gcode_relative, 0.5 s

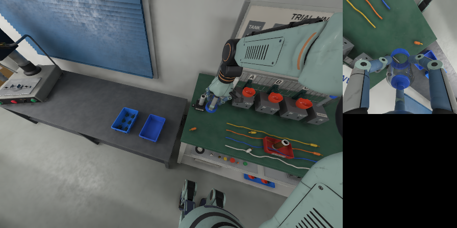R 445 146 192, 0 0 -100, -30 95 0, 43, tips 0 -28 145, 26 15 146, -26 16 146. Base. Camera 43 231 647, 51 17 -84, 31 -95 0

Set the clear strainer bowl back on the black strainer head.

G91 G1 X91.4 Y40.9 Z-17.9 A-0.1 B-0.1 C52.1 S28.0
